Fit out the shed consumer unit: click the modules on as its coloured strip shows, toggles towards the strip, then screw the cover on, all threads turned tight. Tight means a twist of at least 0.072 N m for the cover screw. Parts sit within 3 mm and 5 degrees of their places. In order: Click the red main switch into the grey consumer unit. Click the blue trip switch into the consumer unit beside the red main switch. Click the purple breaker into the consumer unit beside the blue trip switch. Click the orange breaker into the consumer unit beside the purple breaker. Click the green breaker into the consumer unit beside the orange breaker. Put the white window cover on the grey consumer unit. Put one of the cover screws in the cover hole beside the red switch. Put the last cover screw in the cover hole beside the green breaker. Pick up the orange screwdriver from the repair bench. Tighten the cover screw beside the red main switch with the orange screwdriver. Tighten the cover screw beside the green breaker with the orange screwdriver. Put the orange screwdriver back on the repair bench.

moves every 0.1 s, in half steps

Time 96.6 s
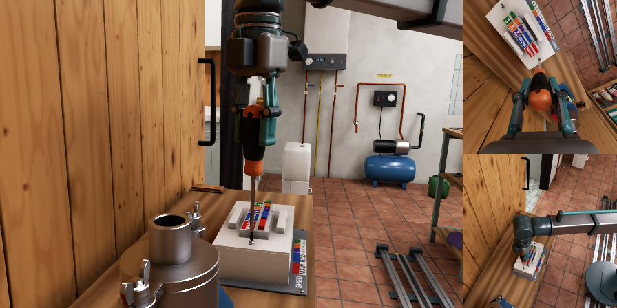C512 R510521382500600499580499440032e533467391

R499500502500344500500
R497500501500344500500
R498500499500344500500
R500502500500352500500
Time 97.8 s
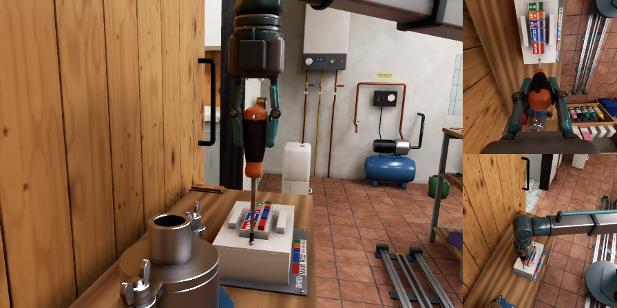C512 R510522382501600499595499469032e533468391

R498510499500658500500
R499510497500658500500
R499512497500658500500
R499512497500660500500
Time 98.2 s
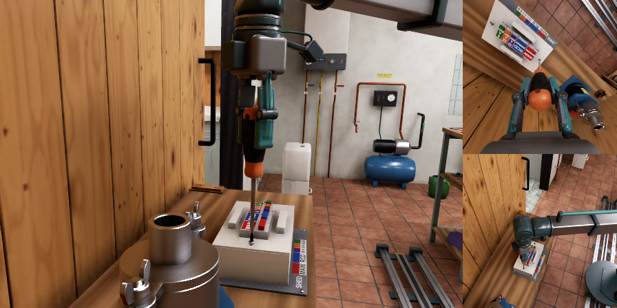C512 R510522382500600499539499408032e533468390

R498512499500660500500
R498510499500660500500
R498510499500658500500
R498512499500658500500
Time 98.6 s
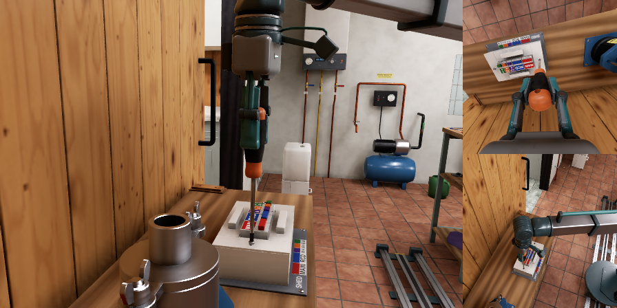C512 R510522382500600500456500410032e533468390

R498510499502658501500
R498510499502660501500
R498510499502660501500
R500512500500660500500
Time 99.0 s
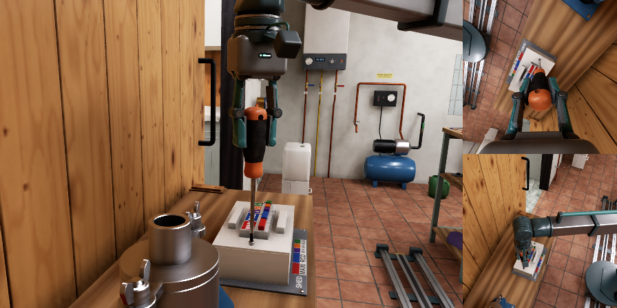C512 R510522381500600501403500475032e533468390

R500510500500658500500
R498510499500658500500
R498510499500658500500
R498510499501652498500
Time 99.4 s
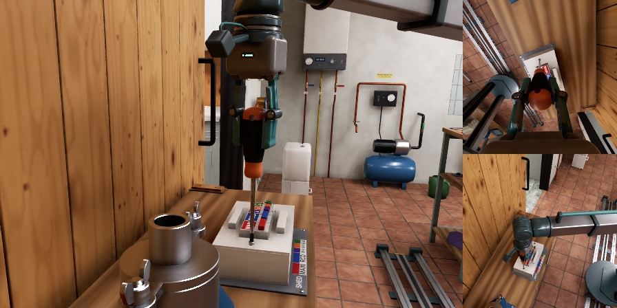C512 R510522382500600501412500548032e533468390

R500510500500612500500
hold
R500510500500528500500
hold
